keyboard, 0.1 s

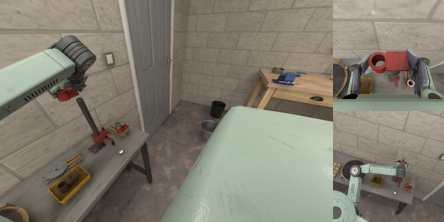R -427 205 437, -70 62 35, 44 0 90, 84. Base. Camera 610, 0 58 82, 100 0 0

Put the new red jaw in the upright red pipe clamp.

> d5 f1 w8 x12
